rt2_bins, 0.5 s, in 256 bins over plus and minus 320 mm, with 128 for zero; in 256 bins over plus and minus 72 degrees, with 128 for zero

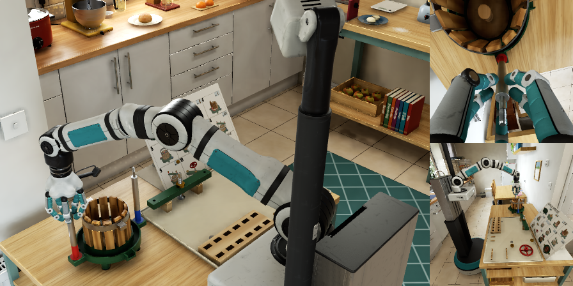R 725 228 211, 0 0 -100, -34 94 0, 26, tips 0 -21 147, 20 -6 147, 12 17 146, -12 17 146, -20 -7 147. Base. Camera -493 864 1251, 60 -61 -52, -72 -70 0

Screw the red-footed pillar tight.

0 128 128 128 129 128 124 231 128 131 128 125 129 128 126 126 128 130 126 128 131 129 128 128 128 128
